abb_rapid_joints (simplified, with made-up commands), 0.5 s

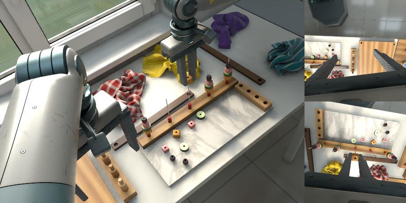R joints 106 16 -90 86 -75 95 -99, 618 -23 182, -1 0 -100, 19 98 0, 23. L joints -22 136 35 105 132 -83 36, 507 349 301, 0 0 -100, 0 100 0, 128. Torso joints 575. Camera 219 409 780, 54 -38 -76, -70 -69 -15
T_ROB_R: MoveAbsJ [105.7,16.4,-89.9,86.4,-75.1,95.5,-98.5], v10, fine, tool0;
T_ROB_R: g_MoveTo 22.6;
T_ROB_L: MoveAbsJ [-21.6,136.1,34.6,105.1,131.8,-83.3,35.6], v10, fine, tool0;
T_ROB_L: g_MoveTo 128.0;
Set_torso [574.7];

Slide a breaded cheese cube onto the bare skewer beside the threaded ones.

T_ROB_R: MoveAbsJ [100.6,17.2,-93.5,89.7,-79.7,89.8,-97.0], v150, fine, tool0;
T_ROB_R: g_MoveTo 19.9;
